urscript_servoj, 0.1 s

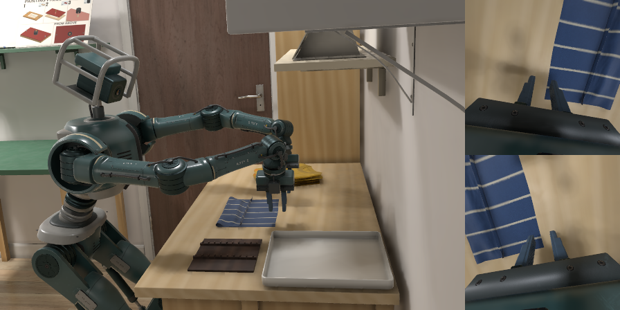R joints 85 13 -72 48 87 -91 -56, 617 -82 53, 0 26 -96, 100 0 0, 30. L joints 99 14 -108 47 -59 77 -62, 619 97 51, 0 -26 -97, -100 0 0, 30. Torso joints 257. Base. Camera 775 -1588 591, -18 95 -24, 98 17 -6
servoj([1.4822, 0.2273, -1.2498, 0.8301, 1.5244, -1.5827, -0.9840]) # right
rq_move(185) # right
servoj([1.7276, 0.2502, -1.8837, 0.8214, -1.0368, 1.3514, -1.0766]) # left
rq_move(186) # left
set_torso([0.257])
set_base([0.000, 0.000, 0.0000])

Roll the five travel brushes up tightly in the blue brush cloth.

servoj([1.4806, 0.2312, -1.2507, 0.8388, 1.5219, -1.5794, -0.9783]) # right
servoj([1.7299, 0.2546, -1.8852, 0.8282, -1.0393, 1.3475, -1.0728]) # left
set_base([0.000, 0.000, 0.0002])
